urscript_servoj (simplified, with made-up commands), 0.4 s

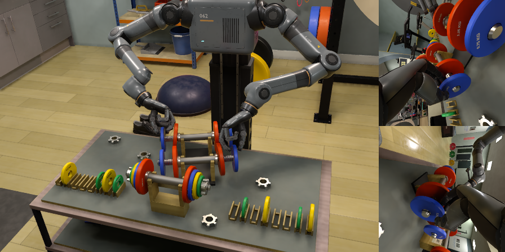R joints 5 69 -31 124 97 -29 -108, 490 -157 899, 71 28 -64, -34 94 4, 24, tips 17 27 123, 25 66 124, 6 70 124, -13 40 66. L joints 15 55 -44 120 28 -42 -21, 551 149 902, 55 18 -82, -30 95 1, 23, tips 17 -27 123, 25 -66 125, 6 -68 125, -13 -40 66. Torso joints 709. Base. Camera 1695 380 1727, -80 -28 -53, -29 95 -6
right: servoj([0.0826, 1.2024, -0.5444, 2.1679, 1.6953, -0.5020, -1.8769])
right: rq_move(191)
right: set_thumb([0.017, 0.027, 0.123])
right: set_index([0.025, 0.066, 0.124])
right: set_middle([0.006, 0.070, 0.124])
right: set_ring([-0.013, 0.040, 0.066])
left: servoj([0.2679, 0.9626, -0.7628, 2.0972, 0.4874, -0.7323, -0.3726])
left: rq_move(193)
left: set_thumb([0.017, -0.027, 0.123])
left: set_index([0.025, -0.066, 0.125])
left: set_middle([0.006, -0.068, 0.125])
left: set_ring([-0.013, -0.040, 0.066])
set_torso([0.709])
set_base([0.000, 0.000, 0.0000])

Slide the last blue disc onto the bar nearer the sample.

right: servoj([0.0838, 1.2275, -0.5304, 2.1981, 1.6860, -0.5003, -1.8385])
right: rq_move(121)
right: set_thumb([0.017, 0.014, 0.123])
right: set_index([0.026, 0.081, 0.124])
right: set_middle([0.006, 0.089, 0.124])
right: set_ring([-0.013, 0.040, 0.067])
left: servoj([0.2784, 0.9788, -0.7530, 2.1213, 0.5055, -0.7524, -0.3661])
left: rq_move(131)
left: set_thumb([0.017, -0.015, 0.124])
left: set_index([0.026, -0.079, 0.125])
left: set_middle([0.006, -0.084, 0.124])
set_base([0.000, 0.000, -0.0002])
